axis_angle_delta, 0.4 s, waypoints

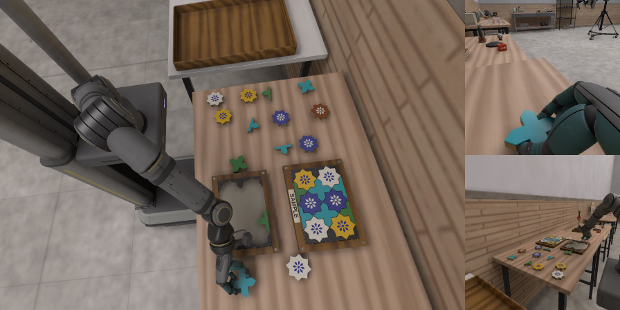R 405 -511 883, 54 -46 -70, -65 -76 0, 19, tips 13 16 104, 13 58 105, 5 37 58. Base. Camera 445 -450 1586, -4 41 -91, 99 -9 -8

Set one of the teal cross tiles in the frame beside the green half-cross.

position: 1.0 7.6 2.9; rotation: 0.05 0.15 -0.99 2.8; gripper: 0.4; thumb: 0.0 0.5 -0.1; index: 0.1 -0.7 -0.1; middle: 0.0 0.0 -0.3
